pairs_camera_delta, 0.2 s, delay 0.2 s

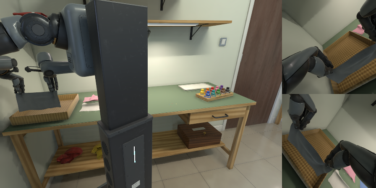R -580 -31 902, 2 93 36, -48 -31 82, 0, tips 15 42 124, 24 49 124, 6 51 126, -13 48 121. L -753 -15 873, 3 93 36, 23 35 -91, 0, tips 15 -39 124, 24 -51 125, 6 -50 126, -13 -48 121. Base. Camera 489, -2 -93 -36

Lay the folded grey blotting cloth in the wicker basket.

R: position x=+1 y=+35 z=+14 grip=+1 thumb thumb_x=+7 thumb_y=+33 thumb_z=-16 index index_x=-2 index_y=-20 index_z=-9 middle middle_x=+0 middle_y=-12 middle_z=-6 ring ring_x=+0 ring_y=+0 ring_z=+0 | L: position x=+0 y=+35 z=+13 rotation rx=+0.0 ry=+0.0 rz=+0.1 thumb thumb_x=+6 thumb_y=-33 thumb_z=-16 index index_x=-2 index_y=+19 index_z=-9 middle middle_x=+0 middle_y=+12 middle_z=-7 ring ring_x=+0 ring_y=-1 ring_z=+0 | base forward=+0 left=+0 turn_left=+0.0
